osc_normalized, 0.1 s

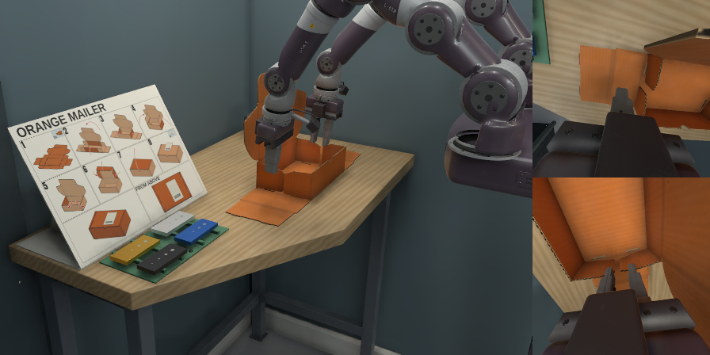R 539 -117 79, 8 0 -100, 100 2 8, 27. L 525 184 99, 14 -7 -99, 0 -100 7, 0. Base. Camera -79 1246 582, 46 -80 -39, -86 -51 1

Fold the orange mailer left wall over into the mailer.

[0.000, 0.000, 0.000, 0.000, 0.000, 0.000, 0.38, 0.000, 0.125, -0.042, 0.029, 0.046, -0.002, 1.00, 0.000, 0.000, 0.000]
